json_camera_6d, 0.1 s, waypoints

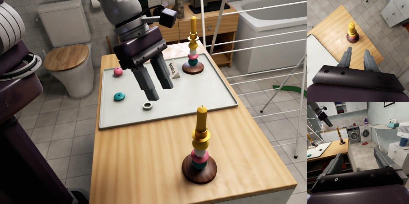R -531 280 350, 100 -3 -2, 1 64 -77, 94. L 13 -28 488, 40 84 37, -66 54 -52, 38. Base. Camera 565, -10 -75 -65
{"right": {"position": [-0.531, 0.280, 0.350], "rotation": [-0.036, -0.768, -0.639, 0.006, 0.639, -0.769], "gripper": 0.094}, "left": {"position": [0.013, -0.028, 0.488], "rotation": [0.637, 0.032, -0.770, -0.659, 0.540, -0.523], "gripper": 0.038}, "base": [0.000, 0.000, 0.000]}

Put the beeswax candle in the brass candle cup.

{"right": {"position": [-0.530, 0.280, 0.350], "rotation": [-0.035, -0.769, -0.639, 0.006, 0.639, -0.769], "gripper": 0.094}, "left": {"position": [-0.009, -0.028, 0.488], "rotation": [0.640, 0.043, -0.767, -0.662, 0.537, -0.523], "gripper": 0.038}, "base": [0.000, 0.000, 0.000]}
